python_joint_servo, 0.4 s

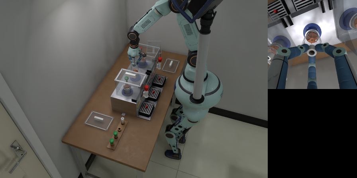R joints -7 14 120 -2 42 -32, 398 49 1013, 0 -1 -100, 76 65 -1, 16, tips 0 -17 146, 14 7 145, -14 7 146. Torso joints 308. Base. Camera -76 1237 2078, 26 -64 -72, -93 -36 -2
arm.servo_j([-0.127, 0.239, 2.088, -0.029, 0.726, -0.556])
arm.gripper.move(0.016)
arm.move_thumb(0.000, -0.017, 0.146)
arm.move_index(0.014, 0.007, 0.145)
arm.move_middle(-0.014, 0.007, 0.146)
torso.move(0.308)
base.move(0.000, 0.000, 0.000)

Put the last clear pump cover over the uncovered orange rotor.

arm.servo_j([-0.134, 0.260, 2.097, -0.042, 0.701, -0.539])
arm.gripper.move(0.001)
arm.move_thumb(0.000, -0.009, 0.142)
arm.move_index(0.008, 0.002, 0.141)
arm.move_middle(-0.006, 0.001, 0.142)
